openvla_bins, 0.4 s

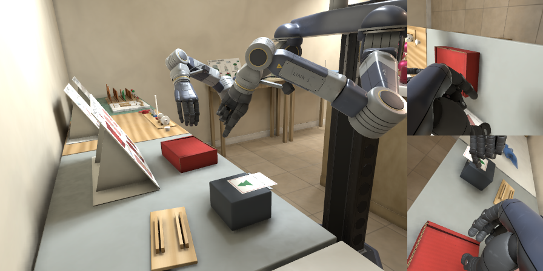R -39 -53 951, 7 95 30, 28 27 -92, 26, tips 15 26 124, 21 67 126, 4 67 126, -12 68 122, -28 70 109. L 65 -7 763, -46 89 2, -8 -2 -100, 25, tips 15 -19 124, 15 -74 125, 7 -43 74, -10 -40 66, -22 -39 59. Base. Camera 397, -6 -95 -30

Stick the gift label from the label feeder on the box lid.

128 128 128 128 128 128 70 128 128 128 128 128 128 128 128 128 128 128 128 128 128 128 128 128 128 128 128 128 78 128 132 129 129 123 129 127 128 133 128 128 128 128 128 128 128 128 128
